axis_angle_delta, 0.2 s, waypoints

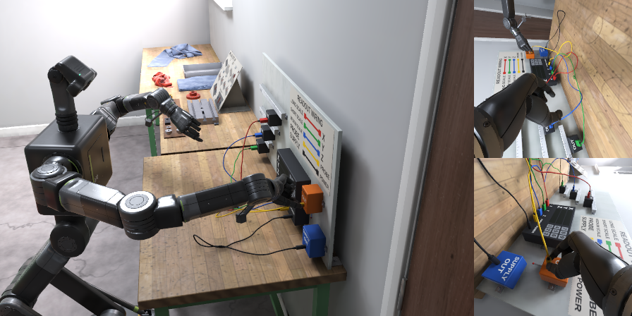R 722 -162 185, 78 17 -60, -21 98 0, 0, tips 14 36 124, 16 56 126, 7 45 62, -10 43 56, -22 42 51. L 373 328 192, 67 24 -70, -34 94 0, 20, tips 15 -22 124, 15 -71 125, 7 -44 74, -10 -41 66, -21 -39 60. Base. Camera 598 -1306 908, -4 89 -44, 100 3 -3

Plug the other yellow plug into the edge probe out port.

right position: -0.1 0.0 -0.2; rotation: 0.09 -0.88 -0.46 0.2; thumb: 0.3 2.6 -1.0; index: 0.5 -2.5 -1.1; middle: 0.0 -0.1 0.1; ring: 0.0 0.0 0.0; little: 0.0 0.0 0.0
left position: 0.2 0.0 -0.1; rotation: 0.28 0.96 -0.07 0.1; gripper: 2.0; thumb: 0.0 0.0 0.0; index: 0.0 0.0 0.0; middle: 0.0 0.0 0.0; ring: 0.0 0.0 -0.1; little: -0.1 0.0 0.0
base: 0.0 0.0 0.0
